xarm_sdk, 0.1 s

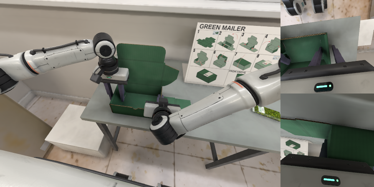R 502 -9 25, 85 5 -52, -5 100 0, 3. L 451 195 32, -1 -1 -100, -6 100 0, 42. Base. Head 12 50. Camera 145 16 464, 63 13 -77, 21 -98 0
right.set_servo_cartesian([502.1, -9.1, 24.8, 179.8, 58.8, -177.1])
right.set_gripper_position(17)
left.set_servo_cartesian([450.7, 195.0, 31.9, -179.7, -0.7, -176.3])
left.set_gripper_position(281)
base.move(0.0, 0.0, 0.0)
head.move(12.1, 49.9)

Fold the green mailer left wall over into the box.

right.set_servo_cartesian([502.6, -9.9, 23.8, 179.5, 58.7, -177.3])
right.set_gripper_position(1)
left.set_servo_cartesian([451.1, 198.4, 31.8, -180.0, -0.7, -176.3])
left.set_gripper_position(15)
